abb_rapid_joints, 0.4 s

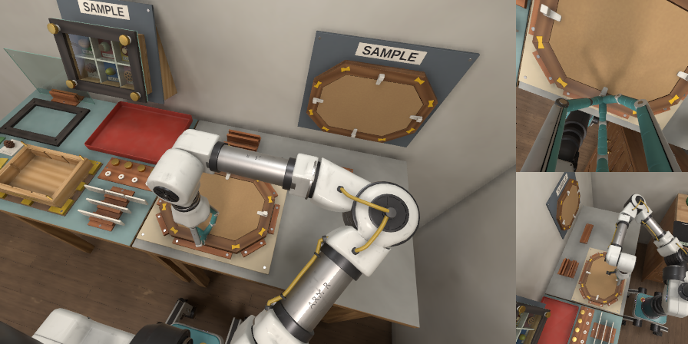R joints 128 34 -92 123 -67 89 5, 379 -36 907, 0 0 -100, -12 -99 0, 0, tips 0 -3 199, 4 4 199, -4 4 199. Torso joints 172. Base. Camera 186 -238 1583, 53 13 -84, 25 -97 1
MoveAbsJ [128.4,33.9,-92.2,122.7,-66.9,88.8,5.2], vmax, fine, tool0;
g_MoveTo 0.0;
Set_thumb [0.0,-2.8,198.8];
Set_index [4.4,4.0,198.9];
Set_middle [-4.2,4.1,198.8];
Set_torso [171.7];
Set_base [0.0,0.0,0.0];

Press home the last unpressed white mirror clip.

MoveAbsJ [130.5,38.1,-90.0,123.9,-63.7,91.9,3.3], vmax, fine, tool0;
Set_thumb [0.0,-11.8,198.8];
Set_index [9.4,5.0,197.9];
Set_middle [-9.3,5.1,197.9];
Set_base [0.1,0.0,0.0];
